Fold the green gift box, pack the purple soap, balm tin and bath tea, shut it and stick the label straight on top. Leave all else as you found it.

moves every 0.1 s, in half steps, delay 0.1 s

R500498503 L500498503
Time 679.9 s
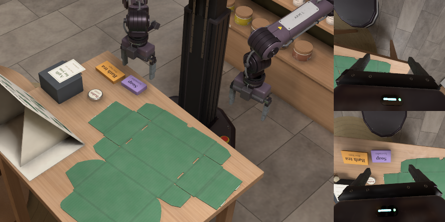C546 R482821604500600500581500442110e475800688 L574819556500600500581500442110e631733598

R500494503 L500494503
R499484501e500484497 L500482503e499482499
R499468501e500466497 L500468503e498464496
R500456503e500458497 L499456504e498456496
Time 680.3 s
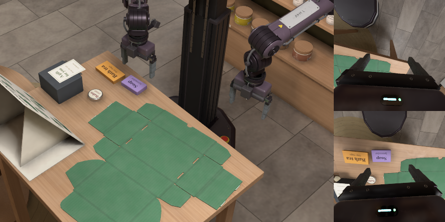C546 R482818604500600500581500442110e475799688 L574816555500600500581500442110e631732598

R499448504e501458493 L499446504e499460499
R500450503e500458494 L500450503e499460499
R500456503e501458496 L500456503e499458499
R500458503e500458497 L500458503e498456496
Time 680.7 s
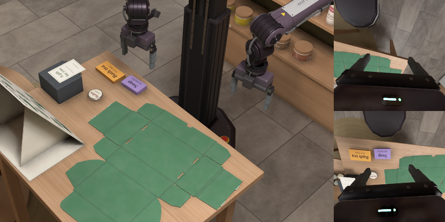C546 R482808604500600500581500442110e475789687 L574806556500600500581500442110e631723598

R500458503e500458497 L500456503e498456496
R499460504e500458497 L500458503e498456496
R499460504e501460499 L499458504e498458496
R500462503e501460499 L497462503e498458496
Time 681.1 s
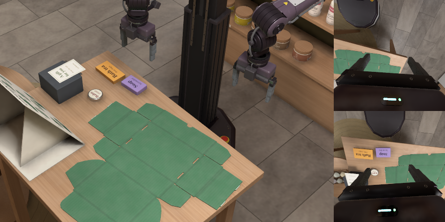C546 R482799604500600500581500442110e475780687 L574797556500600500581500442110e631714598

R500472503e501460501 L499470501e497456494
R500486503e500476500 Le498472496
L502496504
hold
